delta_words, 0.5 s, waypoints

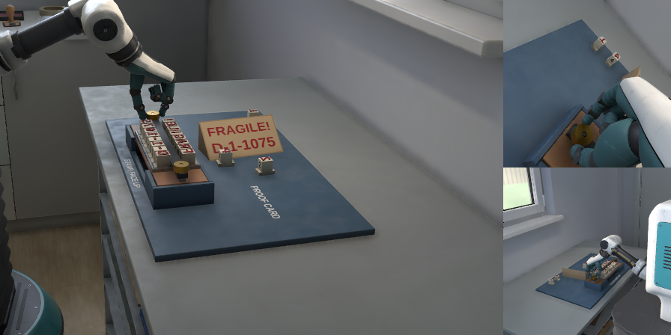R -180 464 1294, 0 100 1, 84 0 55, 15, tips 14 27 125, 15 68 125, 7 44 69, -10 42 62, -22 41 56. Base. Camera 548, 2 41 91, 100 -5 0

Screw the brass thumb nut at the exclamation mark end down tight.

R right 0 tipaway 0 close 13t485509499i514490499m500500499r500500500l501500499 B500500500
